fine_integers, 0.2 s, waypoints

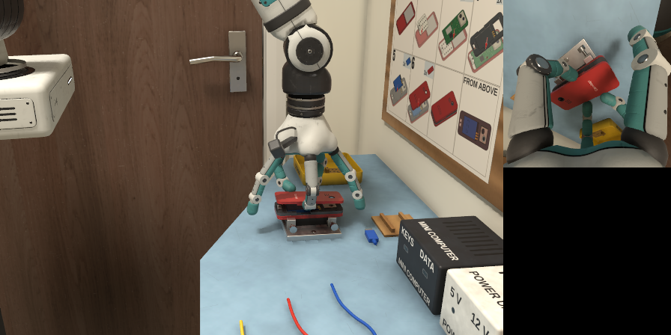R 551 -113 48, 0 0 -100, 13 99 0, 48, tips 0 -35 136, 89 -29 145, 18 25 132, -18 25 132, -89 -29 145. Camera 301 -857 400, 20 91 -35, 98 -21 -1
55061,-11330,4841,2071,31330,-15,4780,0,-3503,13571,8892,-2850,14480,1755,2468,13242,-1755,2480,13230,-8862,-2884,14513

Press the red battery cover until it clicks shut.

55010,-11301,4771,2070,31331,-14,3413,0,-2961,13391,8901,-2841,14467,1545,2166,13105,-1544,1901,12890,-8868,-2899,14505
